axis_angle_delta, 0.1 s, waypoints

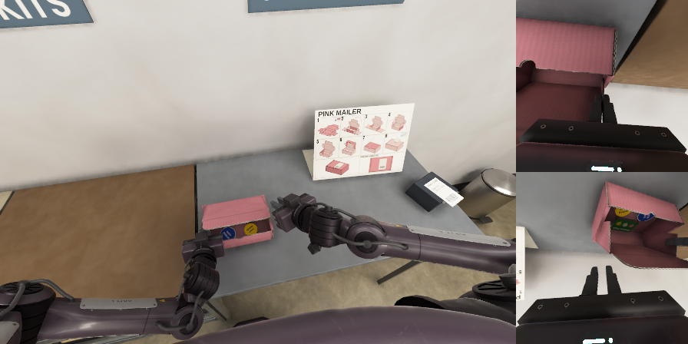R 451 -143 210, 74 27 -62, -36 93 -1, 14. L 462 90 114, 88 1 -47, -1 100 0, 2. Base. Head -12 50. Camera 129 -17 771, 62 -13 -77, -20 -98 0

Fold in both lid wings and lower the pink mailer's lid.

right position: 0.2 2.1 0.8; rotation: -0.14 0.46 0.88 4.4
left position: 0.0 0.0 0.0; rotation: -0.18 0.98 0.05 0.4; gripper: 0.0
base: 0.0 0.0 0.0
head: 0.4 0.0
